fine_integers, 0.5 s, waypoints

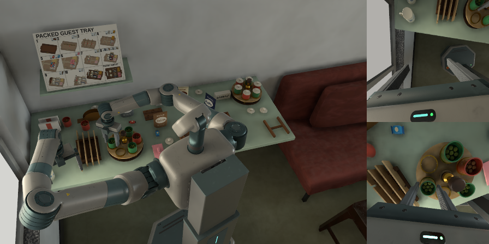R 572 197 74, 0 0 -100, -79 -61 0, 58. L 345 495 290, 0 0 -100, 0 -100 0, 128. Base. Camera -576 509 1558, 54 -38 -75, -54 -84 4
57227,19735,7390,-28204,13789,-51,5799,34464,49468,28985,31396,2,-31,12800,0,0,0

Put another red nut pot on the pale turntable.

56914,18902,14283,-28268,13662,-54,5799,34469,49475,28978,31405,10,-12,12800,0,-13,3
